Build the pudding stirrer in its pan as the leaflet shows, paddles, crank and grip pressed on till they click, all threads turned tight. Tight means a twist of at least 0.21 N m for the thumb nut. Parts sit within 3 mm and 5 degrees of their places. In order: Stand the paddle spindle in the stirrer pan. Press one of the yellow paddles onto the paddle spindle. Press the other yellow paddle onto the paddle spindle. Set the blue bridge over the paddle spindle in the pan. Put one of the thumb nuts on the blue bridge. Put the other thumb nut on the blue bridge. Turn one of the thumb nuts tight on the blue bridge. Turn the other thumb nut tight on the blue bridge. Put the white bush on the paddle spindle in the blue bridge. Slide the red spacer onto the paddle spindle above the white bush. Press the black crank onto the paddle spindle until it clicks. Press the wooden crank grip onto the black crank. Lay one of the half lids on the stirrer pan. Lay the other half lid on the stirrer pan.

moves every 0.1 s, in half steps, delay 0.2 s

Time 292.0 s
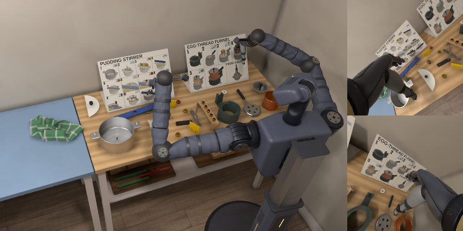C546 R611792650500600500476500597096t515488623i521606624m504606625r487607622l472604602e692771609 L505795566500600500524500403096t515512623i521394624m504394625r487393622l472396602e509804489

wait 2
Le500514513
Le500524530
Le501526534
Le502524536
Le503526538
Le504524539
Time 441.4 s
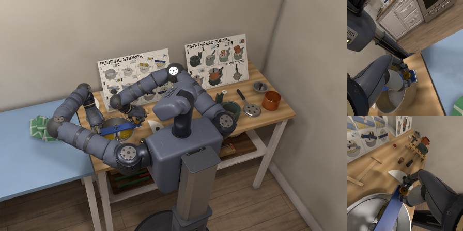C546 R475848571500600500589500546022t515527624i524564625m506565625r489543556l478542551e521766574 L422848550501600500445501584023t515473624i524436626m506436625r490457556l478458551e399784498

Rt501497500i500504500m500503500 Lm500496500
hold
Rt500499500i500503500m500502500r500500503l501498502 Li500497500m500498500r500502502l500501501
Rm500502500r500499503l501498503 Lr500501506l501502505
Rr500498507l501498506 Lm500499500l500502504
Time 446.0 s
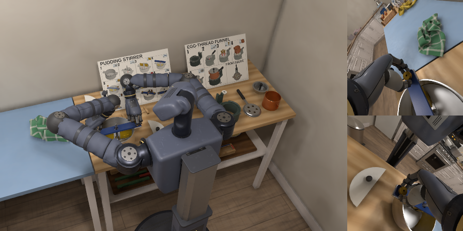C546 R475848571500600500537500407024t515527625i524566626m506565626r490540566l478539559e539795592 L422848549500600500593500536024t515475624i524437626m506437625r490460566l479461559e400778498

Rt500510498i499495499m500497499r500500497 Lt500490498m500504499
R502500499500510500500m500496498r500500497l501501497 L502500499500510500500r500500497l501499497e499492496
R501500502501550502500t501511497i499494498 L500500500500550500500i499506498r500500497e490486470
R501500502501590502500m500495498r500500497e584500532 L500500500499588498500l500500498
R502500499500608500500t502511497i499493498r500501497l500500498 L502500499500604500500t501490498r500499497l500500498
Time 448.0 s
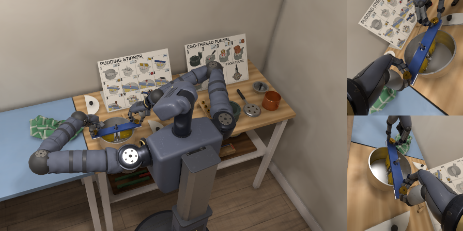C546 R475848571500600500407500538020t515529624i524565626m506565625r490543556l478542551e566781599 L422848549500600500466500406020t515472624i524437625m506437625r489458556l478458551e394785452

R501500502499582498500e426502485 L500500500499578498500
R501500502499590498500 L500500500499590498500
R501500502502602499500e405512469 L500500500500602500500
R501500502502608499500e404508462 L500500500500606500500
R501500502500610497500e412486456 L498498501500606500500t501489497i498507498m499505498r500499500
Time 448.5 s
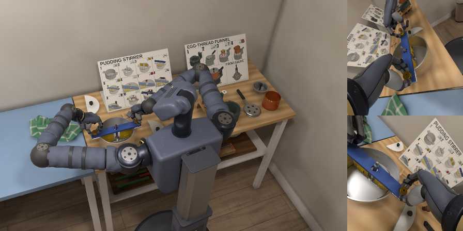C546 R475848571499600499463501593020t516529624i524565626m506564625r490543556l478542551e545783595 L422848549500600500410500457020t515472624i524437625m506436625r489458556l478458551e393785468

R501500502502610499500t500514496i499493498 L498498501500606500500t501492498i499506499m500504499
R501500502502608499500 L500500500500604500500t501491497i499507498e519500586
R501500502500578500500e468518481 L500500500500578500500t501492498
R503498500500542500500 L500498500498542501500m500505498
R503498500500524500500e490496493 L500498500500522503500t501490498i498508498m499506498
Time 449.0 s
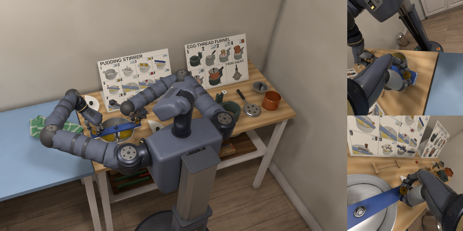C546 R474848571500600500559500581020t514529624i524564625m506564625r490543556l478542551e528786586 L422848549501600500414501551021t515472624i524436626m506436625r490457556l478458551e396784491

R501500502500518500500 L500498500501518502500
R501500502500516500500e494492495 L500498500500518500500t501488497
R503498500500518500500 L498500501500518500500i499509497m500506497
R503498500500518500500e494492495 L498500501500518500500
R501502494499516498500e490466487 L500498500501518502500
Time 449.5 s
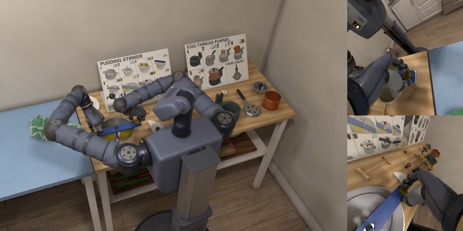C546 R474848571500600500576500565020t514529624i524564625m506564625r490543556l478542551e526785584 L422848549501600500428501569021t516472624i524436626m505437625r490457556l478458551e398784495

R501502492498514497500e475388453 L500498500501518502500
R503498500498518501500e472366436 L500498500500518500500
R502498506501522504500 L500498497500520500500
R502498506501518502500t501507498i499497499m500497498 L500498497498516501500t500493498i499504499m500503499
Rt501500500i500501500m500499500 L501498502t501499500i500499500m500499500
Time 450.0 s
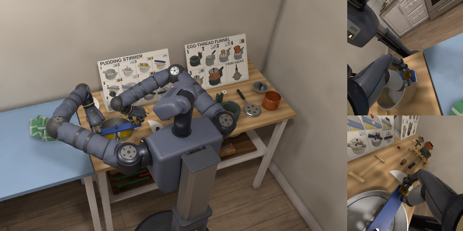C546 R475848571500600500586500550020t514529624i524564625m506564625r490543556l478542551e521766574 L422848550501600500441500581020t515473624i524438625m506437624r490457556l478458551e399784498

Rt501499500i500502500m500502500 Lt501501500i500498500m500498500
Rt502499500i500504500m500503500 Lt501503500i500497500m500497500
Rt502498500i500505500m500505500 Lt500504500i500496500m500497500
Lt500503500m500497500
Rt501498499 Lt500501500i500496500m500497500r500502502l500501502
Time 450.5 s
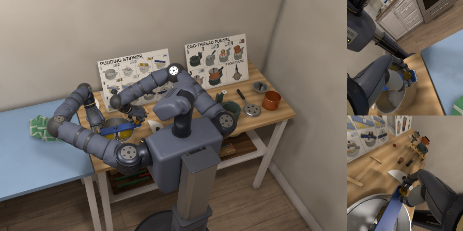C546 R475848571500600501589500545026t514525624i524566625m506566625r490543556l478542551e521766575 L422848549500600499445501584026t515475624i524435625m506434625r490457556l478458551e399784499

R500500500 Lr500503504l500501503
Li499498500r500502507l501502506
Ri500501500r500499502l500499501 Lm501499500l501501504
Rt500500501m500501500r500497503l501498505 Lr500500503
Rr500499505l500499503 Lr500500502l500500502
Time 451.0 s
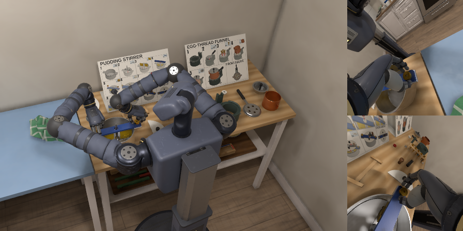C546 R475848571500600500589500545031t515523624i524569625m506569625r490543556l478542551e521766575 L422848549500600499445501584032t515477624i524430625m506431625r490460561l478460555e399784499

Rr500499503l501499505 Lr500500502
R502500499500474500500r499501505l501499504e508506511 L500500500500476500500e495496486
R502502499499430498500r500499505e526528535 L500502500501434502500r500500502l501500501
R500502500499402498500r500499505l500499502e545546554 L500502497501406502500l501500501
R500500500498394501500l500500501e557554560 L500500497502396499500
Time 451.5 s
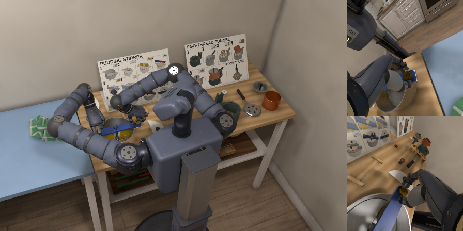C546 R475848571500600500581500559032t515523625i524570625m506570625r490541562l479539558e523769578 L422848550500600500434500575032t515477624i524430625m507430625r490459565l478460558e398784495

R500498500500392503500l500500501e563528551 L500498500502396499500l500501501
R500500500501392502500e568502542 L502498499500396500500
R502500499501392502500 L502500499500396500500
R502500499501392502500 L499500498502396499500e496502404
R503500500500396500500 L500498500502400499500
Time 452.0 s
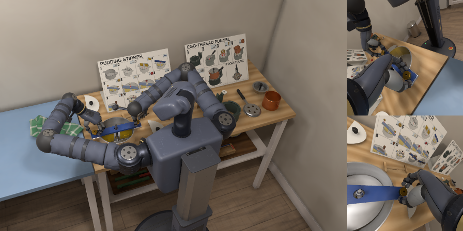C546 R474848571501600500491500600032t515523625i524570625m506570625r490540566l479539559e541775591 L422848549499600499401499486032t515477624i524430625m507430625r490460566l478461559e393785471

R501498502498406501500 L502498499503408500500
R501500502498414501500e582498519 L502500499501416502500
R501500502498420501500 L500500500500422500500e506498458
R501500502498424501500 L500500500500428500500
R501500502497428500500 L503500500500432500500
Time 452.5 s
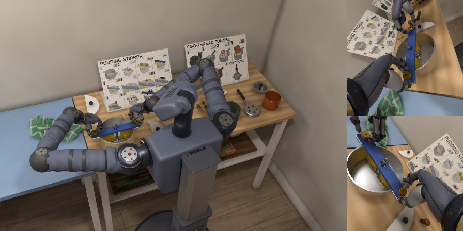C546 R475848571501600501415500553032t515523625i524570625m506570625r490540566l479539560e563773597 L422849549500600499448499415032t515477624i524430625m507430625r490460566l478461559e394785453

R500502503497436500500 L503500500500438500500e500514490
R498500504498444501500 L500500500500442500500
R500498503500446500500 L497500500500444500500
R498498501500444500500e509530508 L498498501501446502500
R498500501498440501500e512572516 L501498502501444502500
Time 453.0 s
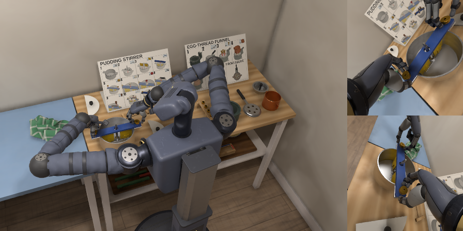C546 R475848571501600500400501493032t515523625i524570625m506570625r490540566l479539560e569770597 L422848549500600499506499400032t515477624i524430625m507430625r490460566l478461559e394787452

R502502503498438501500 L502500503500440500500
R502502503500436500500 L501500502500438500500
R500500500501424502500 L500500500500428500500e498482574
R498500497500410500500 L499500498500416500500
R497500500500400500500 L498500501498406501500
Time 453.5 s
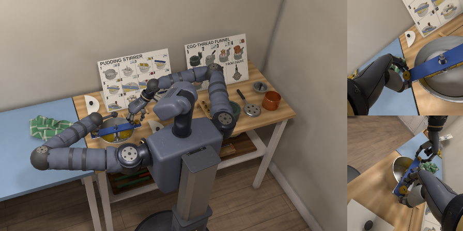C546 R475848572501600500421501438032t515523625i524570625m506570625r490540566l479539560e568788600 L422848549500600500559500419032t515477624i524430625m507430625r490460566l478461559e393784464

R498502501500394500500e412524478 L501502502497398500500e516486615
R501502502500392500500 L501502502497396500500
R500500500502390499500e400500470 L502500499497396500500e527486597
R499498498502414499500t500506500i500496500m500496500 L502500499497420500500t500495500i500505500m500504500e527470570
R499498498502460499500 L500498497498462501500
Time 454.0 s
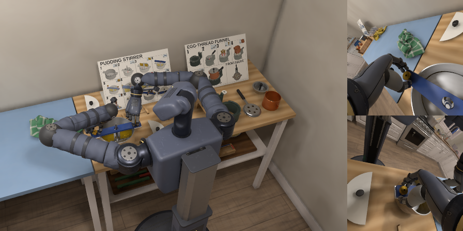C546 R475849572499600499507499400032t515523625i524570625m506570625r490540566l479539560e544795595 L422848550500600501600500499032t515477624i524430625m507430625r490460566l478461559e397781492

Ri500496500m500496500 Li500505500m500504500
Rt500505500i500495500m500496500 Lt500501500i500506500m500504501
Rt501500500m500501500 Li500503500m500504501
Rt500501500i499500500m500499500 Li500501500m500505500
Rt501507498i499498499m500497499r500500499l500500499 Lt500499500i500503499m500501499
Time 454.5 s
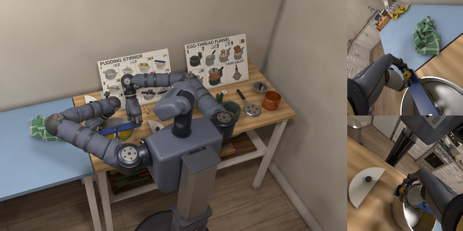C546 R475848571500600499535499406023t515528625i524565626m506567625r490540566l479539560e540795593 L422848549500600500597500525024t515474624i524435626m507435626r490460566l478461559e399778496

Rt501512496i499495498m500494498r500500497l500500497 Lt500494499i499505499m500502499r500500499l501500499
Rt501511497l501500497 Lt500489498i499507498m499504498r500500497l501500497
Rt500510497r500500497 L501500502i499507498m499505498
R500500500500524500500r500500497l501501498 L501500502500522500500t501490498i499508498m499506498r500500497
R500500500501568502500r500500497l501501498e556500525 L500500500500564500500i499507498m500505498r500500497l501499497
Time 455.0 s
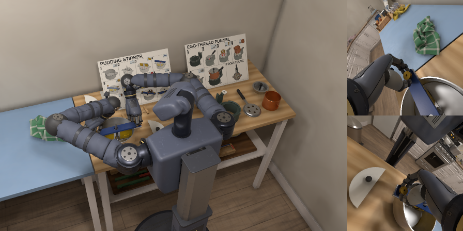C546 R475848571500600500535500406021t515530624i524565625m506566625r490540564l479539557e540795593 L422848549500600500597500525021t515473624i524436626m506437625r490460564l479461558e399778496

R501500502501598502500t501510498i499494499r500500497l500500498 L502500499500594500500e478490424
R501498502500608500500t501511497m500494498r500500497l500500498 L502500499500604500500t501489497r500500497
R500500500500610500500t502512497i498493499m500493498l500500498 L502500499502604499500t500488497i499508498m500505498r500499497l500500498
R500500500501610502500t502513497i498492498r500501497l500501498e588462514 L502500499500604497500t500487497i498509498m500507498l500500498e486520381
R498498501500598503500l500501498e564436505 L502500499500594500500t500487496i498510497m500507497r500499497
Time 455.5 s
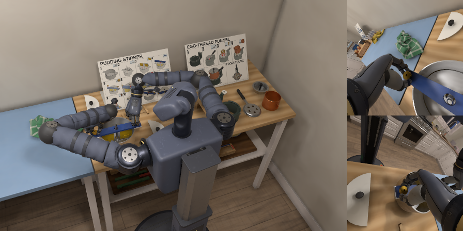C546 R475848571501600501461501408021t514530624i524565625m506566625r490540559l479540554e561793599 L422848549500600499589500455020t516472624i524437626m506437625r490460560l479460554e394779475

R500500503498580501500 L502500499503576500500l500499498
R500500503498568501500t501514496i499493498r499501499l500501499 L500500500502564499500r500499498
R498500501501562502500e503426488 L500500500500560497500
R500500500500560500500 L500500500499556498500
R502500499499556498500r500502499e496478495 L500500500499554498500t500488497i499508498m500505498r499499499l500499500
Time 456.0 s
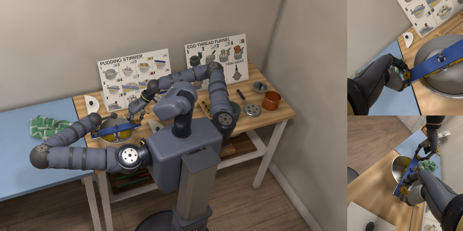C546 R475848571500600500406500465020t515530624i524565625m506565625r490541557l478541551e570775599 L422848549500600500532500405020t515472624i524437626m506438625r490458557l478459551e394784454

R500500500500556500500e506528508 L500500500500552500500t501487497m500506498
R500500500500558500500e501552512 L500500500500554500500
R500500500500564500500e487560510 L499500498499560498500t500488497m500505498
R498500501501572502500t504513496 L499500498499566498500t500490498i499507498r500499500
R500500503501576502500 L499500498500572500500
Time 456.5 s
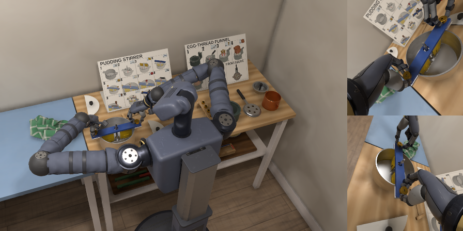C546 R475848571501600500402501519020t513530624i524565625m506566625r490543556l478542551e569780599 L422848549500600499480499402020t515472624i524437626m506438625r489457556l478458551e394784451

R500500503500580500500 L499500498502576499500t500489497i498508497
R498500501499584498500e425506486 L500500500502582499500t500487497i498509497m500507498
R498500501500592497500 L500500500500590500500t500487496i498510497
R500500500502602499500e401492467 L497500500498598501500
R501500502502608499500e404492462 L497500500497604500500m500507497
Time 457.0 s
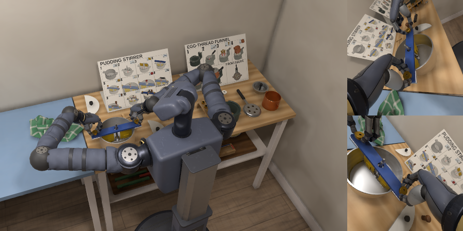C546 R475848571500600499443500582020t515529624i524564625m506565625r490543556l478542551e552784597 L422848549500600501420500440020t515472624i524437626m506437625r490457556l478458551e393785463

R501500502500610497500e412474456 L500500500499606498500
R501500502499610498500 L500500500500604500500
R501498502502610499500 L497500500500604503500e520492590
R501498502499586498500 L498500501497582502500
R503500500499548498500 L498498501497548502500
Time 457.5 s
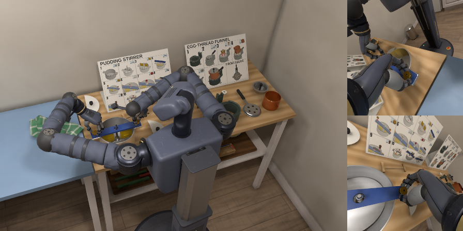C546 R474848571499600500541500591020t515529624i524564625m506565625r490543556l478542551e530784587 L423848549501600501406501533020t515472624i524437626m506437625r490457556l478458551e395784487

R503498500500524500500e490500493 L499498498500526503500
R503498500500518500500 L499500498500518503500
R503498500500518500500e494492495 L499498498498518501500
R501500502500518500500 L499498498498518501500
R503500500500518500500 L499500498500518503500
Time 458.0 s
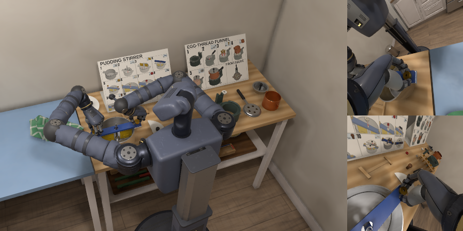C546 R475848571500600500573500568020t515529624i524564625m506564625r490543556l478542551e526786584 L423848550501600500425501566020t515472624i524437626m506437625r490457556l478458551e397784494

R502500496499516498500e491484492 L499500498500518503500
R500502490498512497500e475410463 L499498498498520501500
R502500499500518500500e468356434 L499498498498520501500
R502498503500522503500e480406450 L498498497501518502500
R502498503500520503500t501510498i499496499m500497499 L498498497501516502500t500491498i499507498m500505498
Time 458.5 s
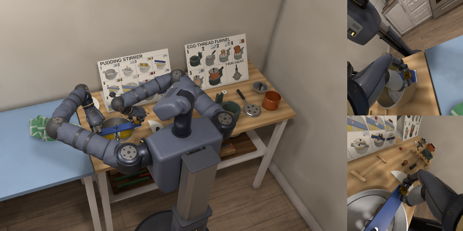C546 R475849571501600500583499556020t515529624i524564625m506565625r490543556l478542551e521769576 L423848550501600499438501578020t516472624i524437626m506438625r490457556l478458551e399784497

Rt501503500i500499500m500499500 L500498500498510501500t500497500i500501500m500501500
Rt501500500i500501500m500501500 Lt501500500i500498500m500499500
Rt502499499i500504500m500503500 Lt500502500i500497500m500497500
Rt502498499i500505500m500504500 Lt500503500i500496500m500496500
Rt501498500i500505500m500504500 L500500500t500504500i500495500m500495500
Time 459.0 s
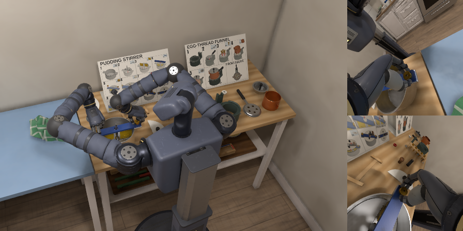C546 R475848571500600500589500546023t514527625i524564625m506565625r490543556l478542551e521766574 L422848549500600500445501584023t516474625i524436626m506437626r490457556l478458551e399783498

R501500502t501498500 Li500494500m500495500r500500503l500500503
Lt499500500i499496500r500502506l501502505
Lt499499500i499498500r501504505l500501503
Rr500499501l500499501 L500500500r500502505l501502505
Rr500499502l500499504 Lr500499503
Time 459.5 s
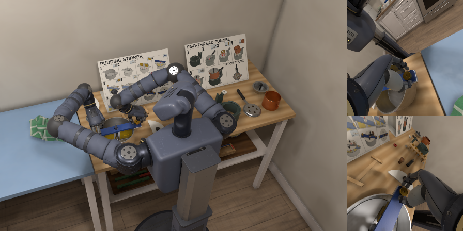C546 R475848571500600500589500546031t515524624i524570625m506570625r490543556l478542551e521766574 L422848549500600500445500584033t515477624i524429626m506430625r490458560l478459555e399783498

Rr500498506l500499503 Lr500499503
Rt499499500r500499504l501499506 Lr500500502l500500502
Rm500501500r500499507
Rl501499504 Lr500501501
R500500500500490500500r500499503l500500502e502502503 L500500500500490500500
